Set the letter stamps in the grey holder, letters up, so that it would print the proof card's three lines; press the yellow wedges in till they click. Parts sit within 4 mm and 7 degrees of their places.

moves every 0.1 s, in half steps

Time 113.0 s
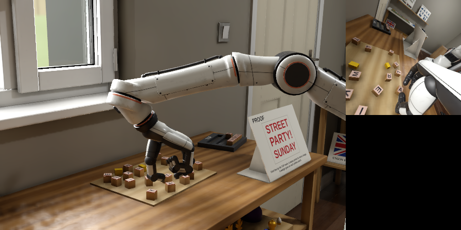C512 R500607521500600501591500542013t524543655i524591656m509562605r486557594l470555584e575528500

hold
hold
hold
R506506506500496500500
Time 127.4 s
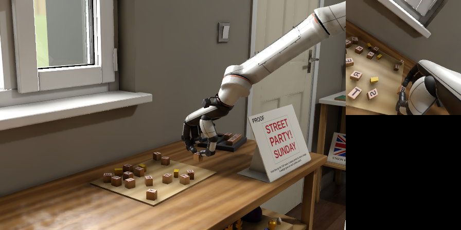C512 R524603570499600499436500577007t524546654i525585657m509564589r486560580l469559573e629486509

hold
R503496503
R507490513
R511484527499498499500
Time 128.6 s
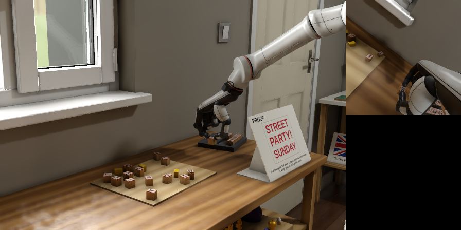C512 R539600609505600494423508563007t524546654i525585657m509564589r486560580l469559573e628490525

R545500609498484496500
R544498611498484496500
R544498611497484497500
R544500611497484497500
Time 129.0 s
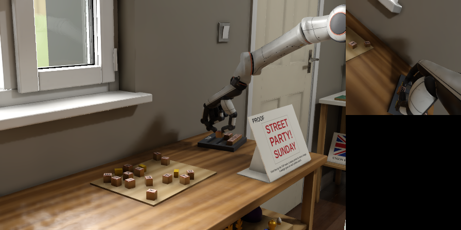C512 R549600634509599492416512552007t524546654i525585657m509564589r486560580l469559573e625497540

R544504608498486496500
R536506587500490497500
R527508562501494499500
R515510534501496499500
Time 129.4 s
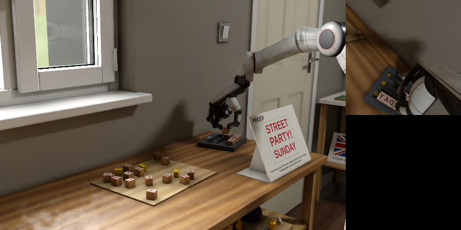C512 R556602651511599491412514546007t524546654i525585657m509564589r486560580l469559573e624508555

R506510514
hold
R501500499
hold
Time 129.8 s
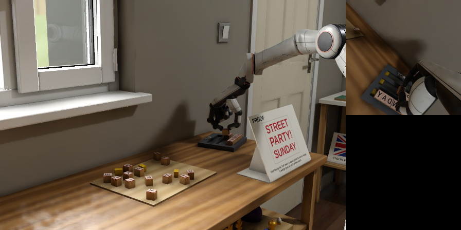C512 R557603652512599492412514545007t524546654i525585657m509564589r486560580l469559573e624510557

hold
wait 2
R498496496
hold
R501496496
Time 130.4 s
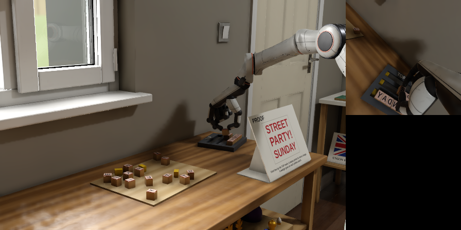C512 R556603652512599492412514545007t524546654i525585657m509564589r486560580l469559573e624510557

hold
hold
R501510499497500500500
R503520497
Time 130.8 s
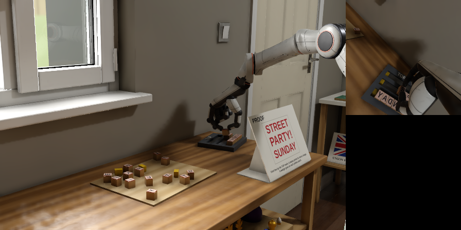C512 R556604652512599491412514545007t524546654i525585657m509564589r486560580l469559573e624510557

R503520497
R501512499
R499506501t502512495i502489494r499501499
R496504502500498503500
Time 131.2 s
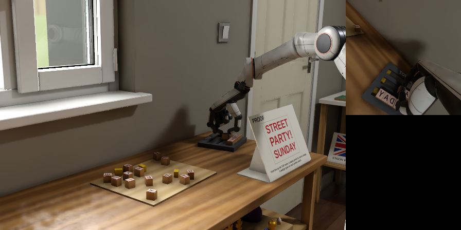C512 R556608652512599490412515545007t524546654i525585657m509564589r486560580l469559573e623512558

R497502500503498508500
R506504497507500513500
R510502498507502515500
R508502500506502514500
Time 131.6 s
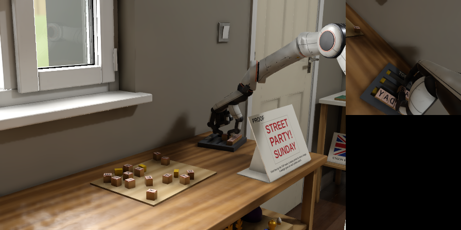C512 R557609652504600494411506545007t525546655i525585657m509564589r485561579l469559573e626509557

R506502500
hold
hold
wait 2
Rt501507498i501495498
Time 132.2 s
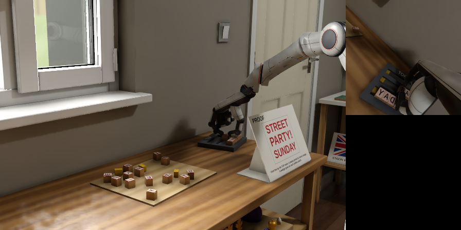C512 R557609653501600496411503546007t525546655i525585657m509564589r485561579l469559573e627508556

Rt499500500i500499500l500500501
Rt500499500i500501500l500500501
Rt500498500i500502500l501500500
Rl501500500
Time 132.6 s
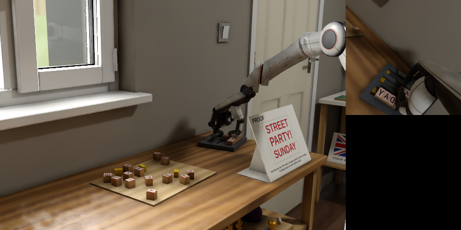C512 R557609653501600495411503546009t525544655i525586657m509564589r485561579l469559573e627508556

Rt500500499i500503500m500499506r500499502l500499502
R500490497t500501500m500499508r501497509l501497507
R498480496m500500508r500498506l501498505
R488470483t499501500m499500508r500499504l502497505
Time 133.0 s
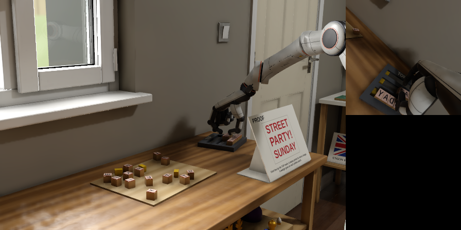C512 R556607652501600496411503546009t525545655i525588657m509563598r486558586l469556579e627508556

R472470463503498500500m499499508r500498505l501498504
R453474439t499498500i499502500
R437484421m500500503r500499504l501500503
R428490410500498500500t500498500r500500503
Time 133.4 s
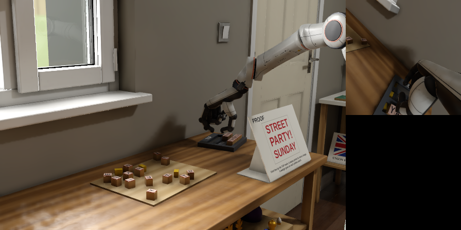C512 R545603639501600497411502545011t524544655i524590657m509562605r486556591l470555583e625502548

R425494407501496501500r500501502l500501502
R425496407r500501502
R427498409503498500500
R428498410503496500500
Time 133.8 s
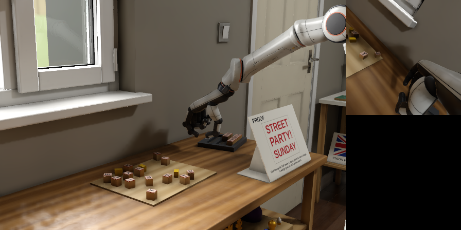C512 R528602619501600499410501543012t524543655i524591657m509562605r486557594l470555585e621498538

R428498410
R427498409
R427498409501498501500
R427498409501496501500
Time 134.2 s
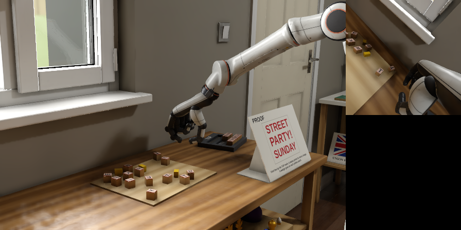C512 R512602599501600500409501542012t524543655i524591657m509562605r486557594l470555585e616496530

R427502409501496501500
R434506418
R446510432
R465512456500498503500
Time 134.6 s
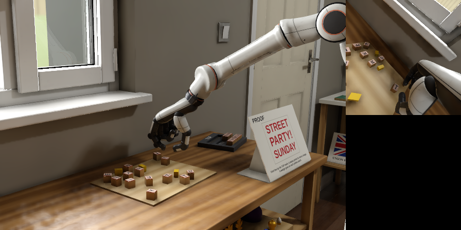C512 R499605583501600500409501540012t524543655i524591657m509562605r486557594l470555585e611497525

R482516478
R497514492
hold
hold
